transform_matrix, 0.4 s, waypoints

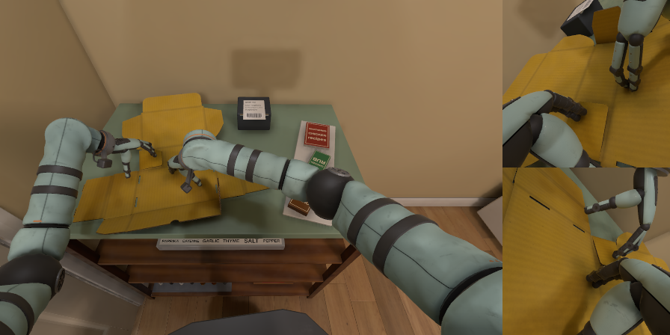R 549 127 12, 13 -7 -99, 59 81 2, 81, tips 13 -11 102, 18 89 104, 4 91 105. L 596 256 36, -3 -5 -100, -80 60 0, 81, tips 13 11 103, 18 -87 105, 4 -89 105. Base. Camera 120 -12 536, 64 -9 -76, -12 -99 1
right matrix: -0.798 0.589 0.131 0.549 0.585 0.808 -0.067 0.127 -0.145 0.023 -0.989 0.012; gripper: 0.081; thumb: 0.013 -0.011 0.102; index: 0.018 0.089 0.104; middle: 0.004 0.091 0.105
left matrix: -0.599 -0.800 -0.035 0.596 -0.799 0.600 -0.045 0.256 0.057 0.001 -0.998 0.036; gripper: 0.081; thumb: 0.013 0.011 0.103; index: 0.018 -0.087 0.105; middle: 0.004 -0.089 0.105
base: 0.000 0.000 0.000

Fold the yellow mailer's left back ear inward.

right matrix: -0.800 0.587 0.121 0.549 0.583 0.809 -0.073 0.127 -0.141 0.012 -0.990 0.002; gripper: 0.073; thumb: 0.017 -0.006 0.103; index: 0.018 0.090 0.104; middle: 0.006 0.090 0.106
left matrix: -0.622 -0.782 -0.035 0.593 -0.781 0.623 -0.042 0.261 0.055 0.001 -0.999 0.047; index: 0.018 -0.088 0.104; middle: 0.004 -0.090 0.105
